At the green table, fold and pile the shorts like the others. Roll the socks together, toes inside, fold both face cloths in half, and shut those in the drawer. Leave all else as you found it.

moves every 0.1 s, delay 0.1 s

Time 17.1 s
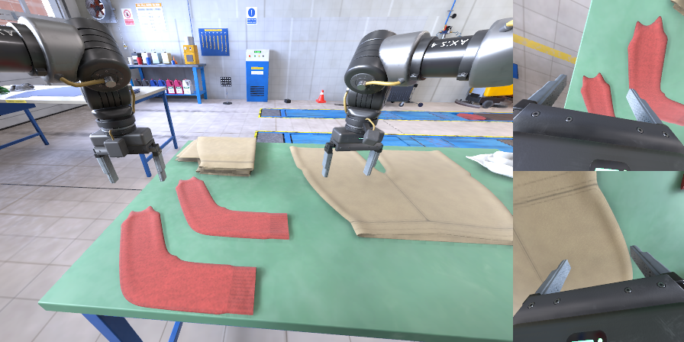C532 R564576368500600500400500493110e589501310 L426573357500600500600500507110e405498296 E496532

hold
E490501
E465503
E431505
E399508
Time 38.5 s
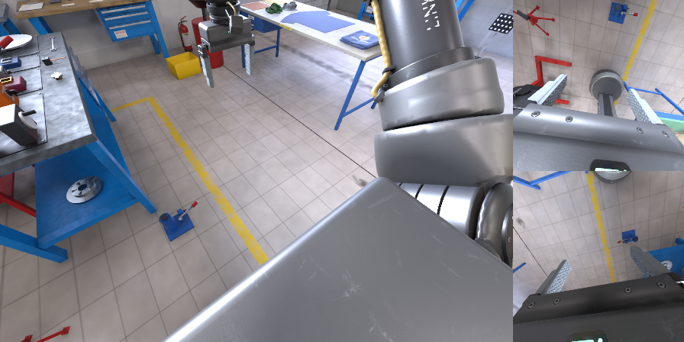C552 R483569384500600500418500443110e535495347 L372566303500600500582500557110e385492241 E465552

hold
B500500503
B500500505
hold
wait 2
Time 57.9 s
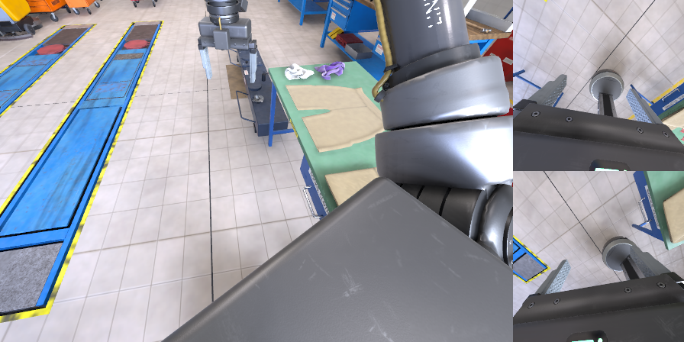C552 R483569384500600500598500483110e534492346 L372566303500600500582500557110e385492241 E465552

B502500498
B507500492
B515500483
B524500476
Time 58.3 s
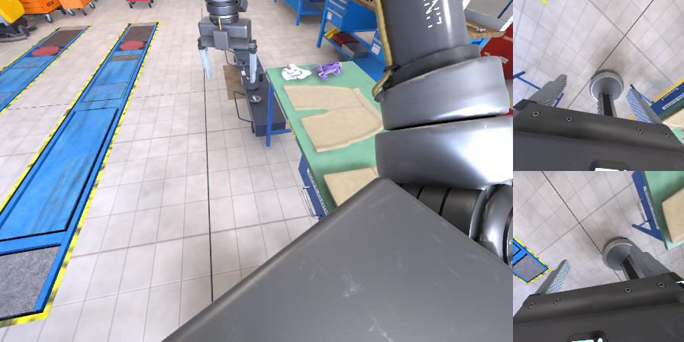C552 R483569384500600500598500483110e534492346 L372566303500600500582500557110e385492242 E465552

R501502504 L501501505 B533499469
R500503505 B541499463
B548499454
R500501502 L499501502 B553499447
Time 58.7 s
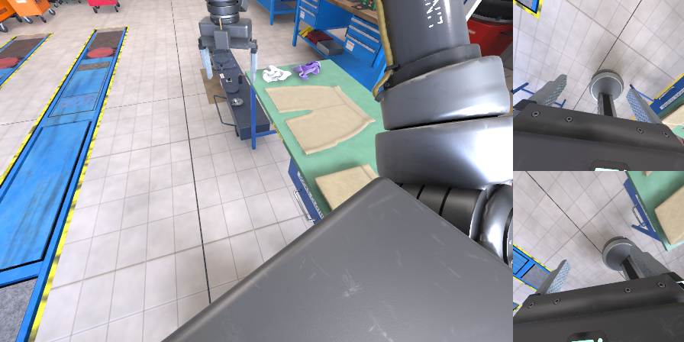C552 R484569384500600500598500483110e534492344 L372566303500600500582500557110e386492237 E465552

L500500501 B558498437
B563497431
B566497426
R502502503 B568496424
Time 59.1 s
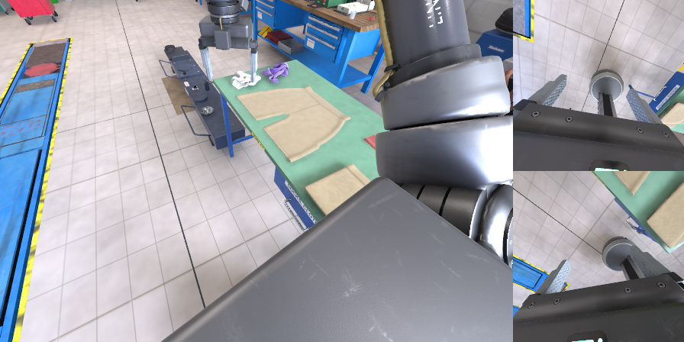C552 R484569384500600500598500483110e535492346 L372566303500600500582500557110e385492241 E465552

L501500502 B569496420
B569496421
B567496423
B565496424
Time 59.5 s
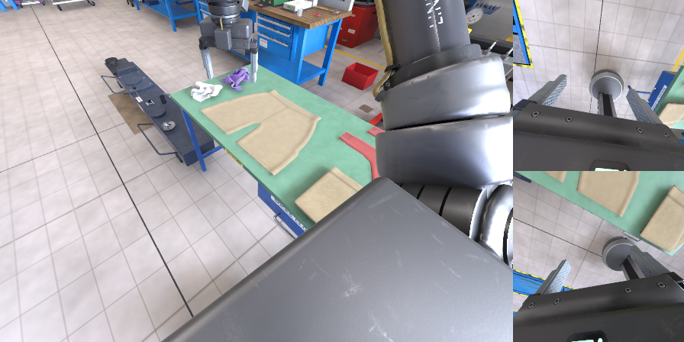C552 R484569384500600500598500483110e536492345 L372566303500600500582500557110e386492241 E465552

B561496428
B557496433
B551497440
B545497448
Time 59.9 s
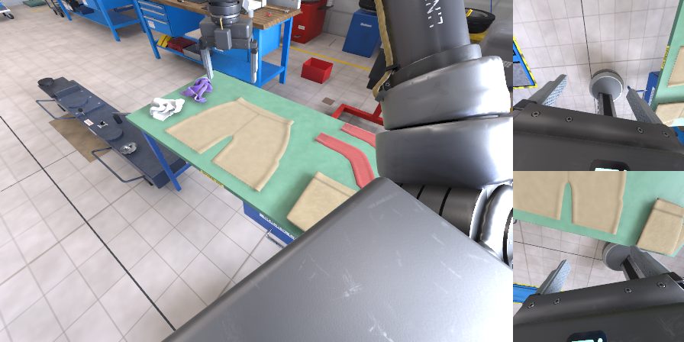C552 R484569384500600500598500483110e535492345 L372566303500600500582500557110e386492241 E465552

L501499497 B538498457
R500498497 L501499496 B530499466
B522499477
L500498496 B513499485
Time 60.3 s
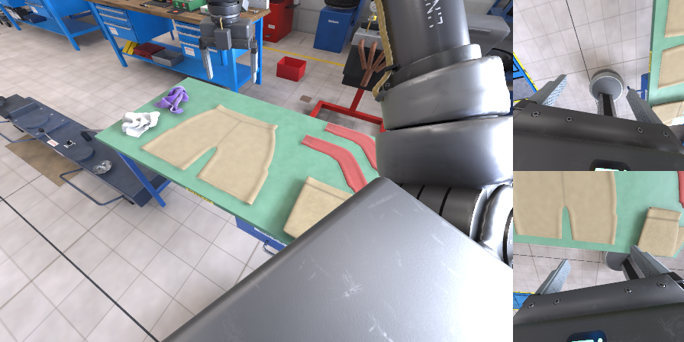C552 R484569384500600500598500483110e535492344 L372566303500600500582500557110e385492240 E465552

R499498497 L499498496
hold
hold
hold
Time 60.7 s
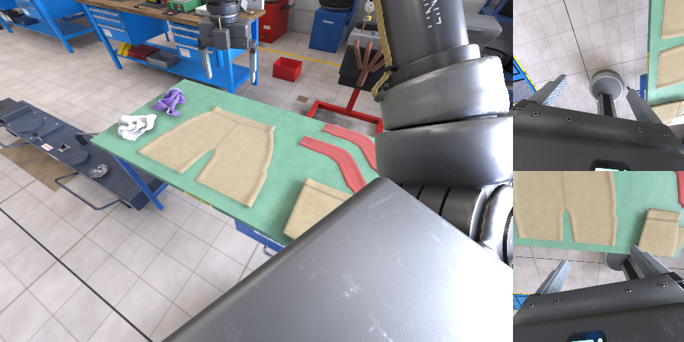C552 R483569384500600500598500483110e534492346 L372566303500600500582500557110e385492241 E465552

hold
hold
hold
hold
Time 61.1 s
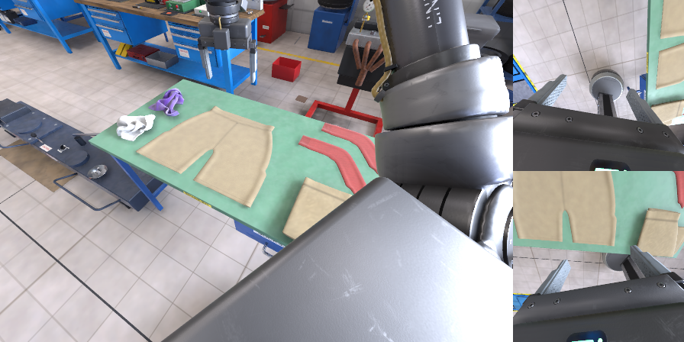C552 R483569384500600500598500483110e534492345 L372566303500600500582500557110e385492240 E465552

L500500498
hold
hold
B503500500
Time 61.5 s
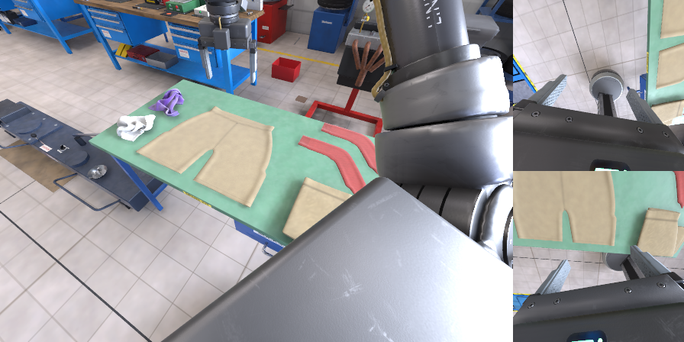C552 R483569384500600500598500483110e534492345 L372566303500600500582500557110e385492241 E465552

B511500501
B521500502
B530500506
B539501509
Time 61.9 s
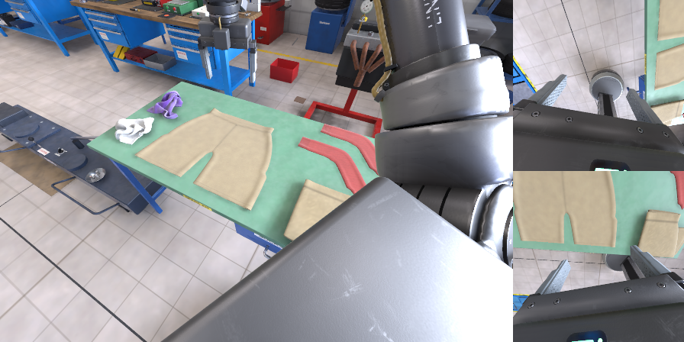C552 R483569384500600500598500483110e533492346 L371565303500600500582500557110e384492242 E465552

B547501510
B555501509
B560501508
B564502508
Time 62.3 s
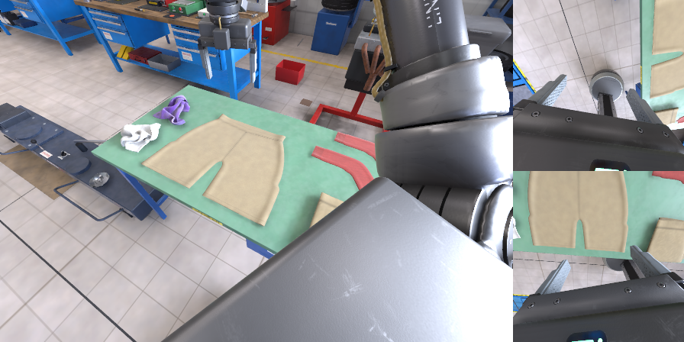C552 R483569384500600500598500483110e534492346 L372566303500600500582500557110e385492241 E465552

B567502507
L499500501 B568502505
B568502504
B566502503
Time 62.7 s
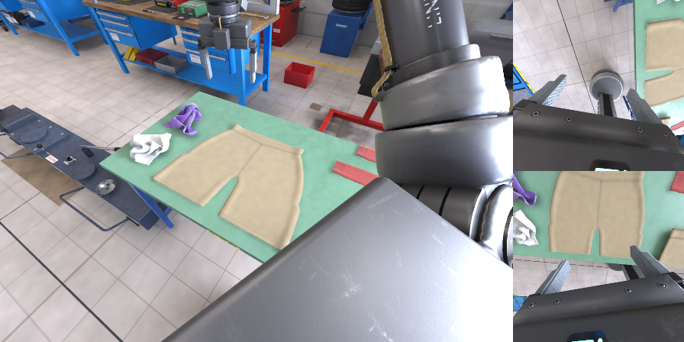C552 R483569384500600500598500483110e534492345 L372566303500600500582500557110e385492240 E465552

B562501502
B558501500
B551501501
B544501501
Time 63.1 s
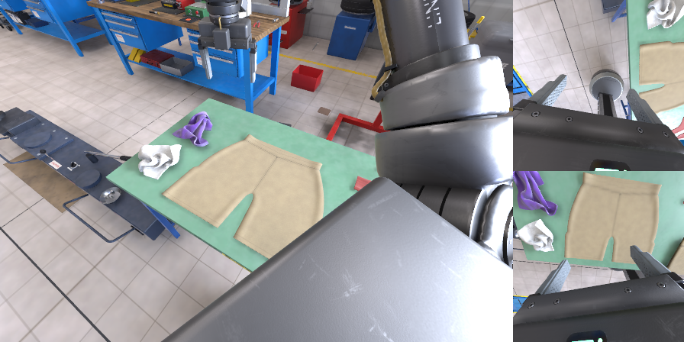C552 R483569384500600500598500483110e535492344 L372566303500600500582500557110e385492240 E465552

B536501500
B527501500
B517501499
hold
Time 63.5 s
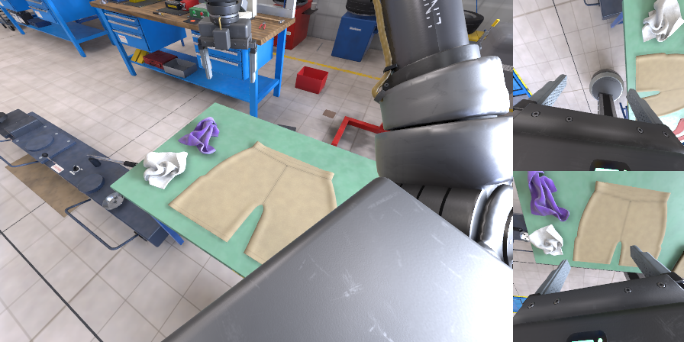C552 R483569384501600500598499483110e535492344 L372566303500600500582500557110e386492240 E465552

hold
hold
hold
hold
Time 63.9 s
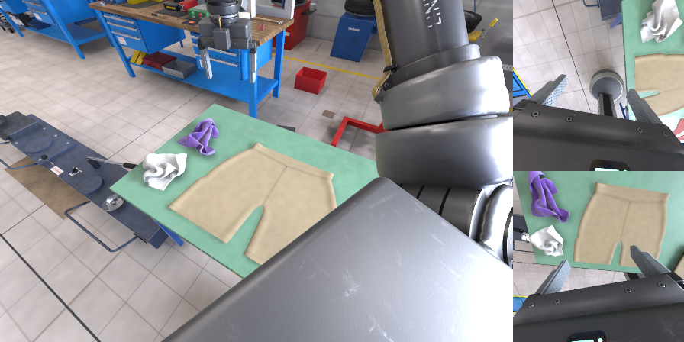C552 R483569384500600500598500483110e534492346 L371565303500600500582500557110e384492241 E465552

hold
hold
hold
hold
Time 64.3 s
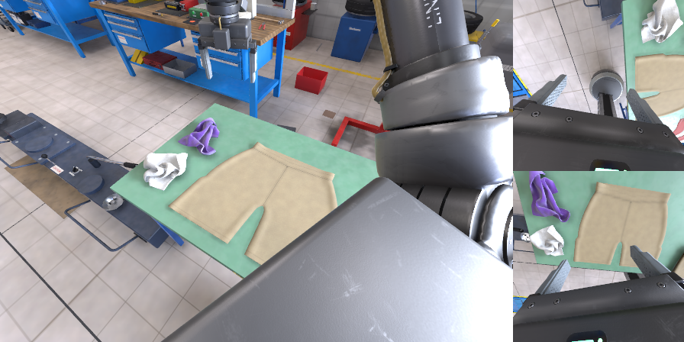C552 R483569384500600500598500483110e535492345 L372566303500600500582500557110e385492240 E465552

hold
hold
R499502500 L499502500 B500500500
R500506500e500506500 L500506500e500506500
